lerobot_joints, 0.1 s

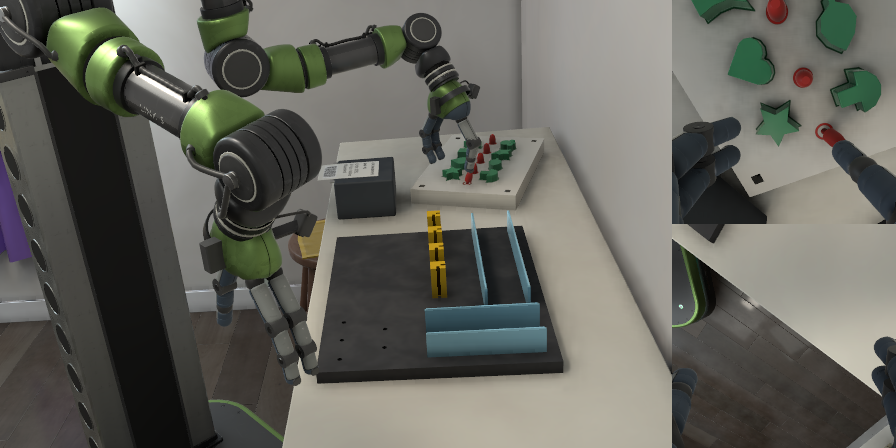R joints -8 58 17 6 -115 9, 663 -128 175, 0 0 -100, 100 0 0, 126, tips 0 -75 146, 12 74 147, -12 74 147. L joints 69 -3 96 36 -79 108, 278 561 72, -2 2 -100, 100 0 -2, 68, tips 0 45 146, 12 -40 147, -12 -40 147. Torso joints 744. Base. Camera 1334 -499 656, -73 53 -42, 62 77 -11
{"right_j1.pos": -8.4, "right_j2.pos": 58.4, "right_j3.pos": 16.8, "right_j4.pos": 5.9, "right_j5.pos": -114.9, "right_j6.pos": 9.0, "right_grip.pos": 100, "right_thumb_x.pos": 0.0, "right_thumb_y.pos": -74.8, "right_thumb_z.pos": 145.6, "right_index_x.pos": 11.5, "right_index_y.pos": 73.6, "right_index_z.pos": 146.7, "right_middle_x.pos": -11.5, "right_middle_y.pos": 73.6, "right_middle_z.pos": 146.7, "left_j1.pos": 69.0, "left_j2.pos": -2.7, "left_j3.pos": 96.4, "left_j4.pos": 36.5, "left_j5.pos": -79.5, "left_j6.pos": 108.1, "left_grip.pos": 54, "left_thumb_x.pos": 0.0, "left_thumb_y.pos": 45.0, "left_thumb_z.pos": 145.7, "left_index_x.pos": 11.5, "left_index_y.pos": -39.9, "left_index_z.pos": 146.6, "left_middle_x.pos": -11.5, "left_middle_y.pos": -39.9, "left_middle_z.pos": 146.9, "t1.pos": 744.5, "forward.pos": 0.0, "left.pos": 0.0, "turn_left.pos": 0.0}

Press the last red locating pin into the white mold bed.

{"right_j1.pos": -8.6, "right_j2.pos": 60.2, "right_j3.pos": 13.5, "right_j4.pos": 5.9, "right_j5.pos": -113.4, "right_j6.pos": 9.1, "right_grip.pos": 100, "right_thumb_x.pos": 0.0, "right_thumb_y.pos": -74.8, "right_thumb_z.pos": 145.6, "right_index_x.pos": 11.5, "right_index_y.pos": 73.6, "right_index_z.pos": 146.7, "right_middle_x.pos": -11.5, "right_middle_y.pos": 73.6, "right_middle_z.pos": 146.7, "left_j1.pos": 68.0, "left_j2.pos": -1.9, "left_j3.pos": 93.1, "left_j4.pos": 32.4, "left_j5.pos": -78.7, "left_j6.pos": 109.2, "left_grip.pos": 43, "left_thumb_x.pos": 0.0, "left_thumb_y.pos": 34.0, "left_thumb_z.pos": 147.7, "left_index_x.pos": 11.5, "left_index_y.pos": -40.2, "left_index_z.pos": 146.7, "left_middle_x.pos": -11.5, "left_middle_y.pos": -40.3, "left_middle_z.pos": 146.9, "t1.pos": 743.0, "forward.pos": 0.0, "left.pos": 0.0, "turn_left.pos": 0.0}
